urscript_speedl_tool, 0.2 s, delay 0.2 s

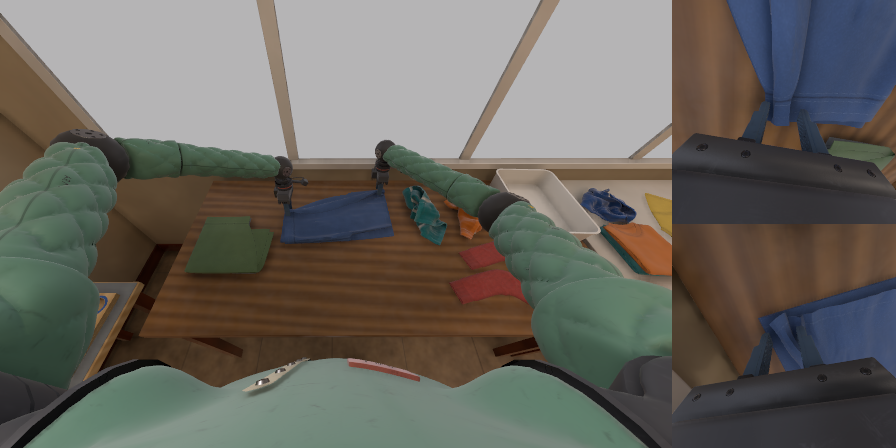R 208 765 793, 0 100 -7, 0 -7 -100, 35. L -212 761 659, 0 98 -18, 0 -18 -98, 40. Base. Head 0 52. Camera 793, 0 80 61, 100 0 0

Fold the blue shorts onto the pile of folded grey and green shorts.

speedl(in_tool([-0.003, -0.022, -0.005, 0.33, -0.01, 0.00]), a=5) # right
rq_move(175) # right
speedl(in_tool([0.005, -0.029, -0.001, 0.29, 0.00, 0.00]), a=5) # left
rq_move(156) # left
set_base([0.000, 0.000, 0.00])
set_head([0.00, 0.00])
